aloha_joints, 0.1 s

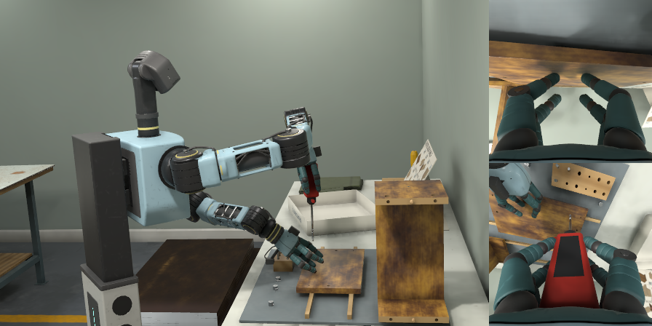R joints 98 24 -88 83 87 -96 -6, 538 -88 262, 15 -7 -99, 43 90 -1, 35, tips 18 -27 129, 19 24 130, -19 25 130, -19 -25 130. L joints 40 -6 -80 81 -3 -61 -32, 462 -209 66, 66 -42 -62, 54 84 0, 29, tips 19 23 131, 19 -23 131, -19 -22 131, -19 22 131. Torso joints 719. Base. Camera -614 -1853 770, 45 87 -20, 88 -47 -6
[0.697, -0.100, -1.395, 1.419, -0.058, -1.069, -0.562, 0.26, 0.019, 0.023, 0.131, 0.019, -0.023, 0.131, -0.019, -0.022, 0.131, -0.019, 0.022, 0.131, 1.707, 0.412, -1.532, 1.450, 1.520, -1.668, -0.100, 0.31, 0.018, -0.027, 0.129, 0.019, 0.024, 0.130, -0.019, 0.025, 0.130, -0.019, -0.025, 0.130, 0.719, 0.000, 0.000, 0.000]

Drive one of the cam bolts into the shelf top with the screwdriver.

[0.694, -0.102, -1.400, 1.394, -0.056, -1.050, -0.561, 0.33, 0.020, 0.025, 0.132, 0.019, -0.028, 0.133, -0.019, -0.022, 0.131, -0.019, 0.022, 0.131, 1.688, 0.335, -1.548, 1.138, 1.486, -1.585, -0.518, 0.18, 0.018, 0.003, 0.117, 0.023, -0.021, 0.099, -0.014, -0.019, 0.104, -0.015, 0.020, 0.099, 0.718, 0.000, 0.000, 0.000]
